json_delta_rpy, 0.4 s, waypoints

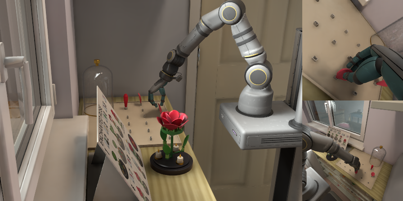R 427 -175 71, -17 0 -99, 99 0 -17, 11, tips 13 27 105, 18 51 105, 4 51 105. Base. Camera 671 1375 711, -13 -92 -37, -99 13 1

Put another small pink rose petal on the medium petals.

{"arm": {"position": {"x": -0.2, "y": 0.3, "z": -1.0}, "grip": 0.01, "thumb": {"thumb_x": 0.0, "thumb_y": 6.0, "thumb_z": 0.0}, "index": {"index_x": 0.0, "index_y": -5.2, "index_z": 0.0}, "middle": {"middle_x": 0.0, "middle_y": -4.2, "middle_z": 0.0}}, "base": {"forward": -0.3, "left": 0.1, "turn_left": 0.0}}
